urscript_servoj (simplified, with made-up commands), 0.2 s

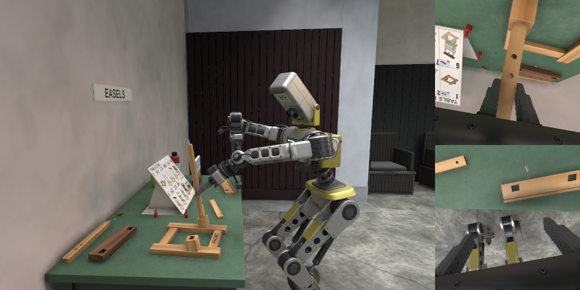R joints 101 47 -79 117 106 -103 73, 361 -167 912, 0 0 -100, 0 -100 0, 110. L joints 104 57 -113 94 75 -31 29, 619 260 855, 73 -26 -63, 35 94 0, 23. Torso joints 250. Base. Camera 755 1360 1198, -18 -97 -14, -98 19 -1
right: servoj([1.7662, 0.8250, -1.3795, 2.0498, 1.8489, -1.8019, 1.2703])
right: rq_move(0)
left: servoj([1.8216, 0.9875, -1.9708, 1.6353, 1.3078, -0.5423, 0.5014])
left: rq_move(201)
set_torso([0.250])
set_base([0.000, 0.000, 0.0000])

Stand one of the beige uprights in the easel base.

right: servoj([1.7667, 0.8207, -1.3803, 2.0427, 1.8492, -1.8038, 1.2679])
left: servoj([1.7998, 0.9834, -1.9791, 1.6283, 1.3000, -0.5279, 0.5088])
left: rq_move(224)
set_base([0.000, 0.000, -0.0001])
